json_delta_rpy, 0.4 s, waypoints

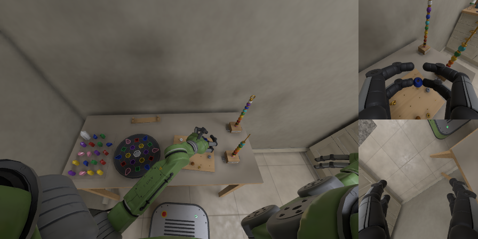R 300 -634 219, 0 0 -100, 51 86 0, 126, tips 18 -74 147, 18 74 147, -18 74 147, -18 -74 147. L 445 -117 205, 64 -56 -53, -66 -75 -1, 15, tips 18 16 131, 18 -15 130, -18 -17 131, -18 16 131. Base. Camera 104 2 812, 58 4 -81, 6 -100 0

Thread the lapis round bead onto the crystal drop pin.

{"right": {"position": {"x": 0.0, "y": 0.1, "z": 0.1}}, "left": {"position": {"x": -17.0, "y": -74.2, "z": 63.3}, "rotation": {"roll": 0.1, "pitch": 0.5, "yaw": -5.9}, "thumb": {"thumb_x": 0.0, "thumb_y": 0.5, "thumb_z": -0.8}, "index": {"index_x": 0.0, "index_y": -0.2, "index_z": 0.1}, "middle": {"middle_x": 0.0, "middle_y": 5.0, "middle_z": -3.0}, "ring": {"ring_x": 0.0, "ring_y": -4.9, "ring_z": -2.9}}, "base": {"forward": -0.1, "left": 0.0, "turn_left": 0.0}}
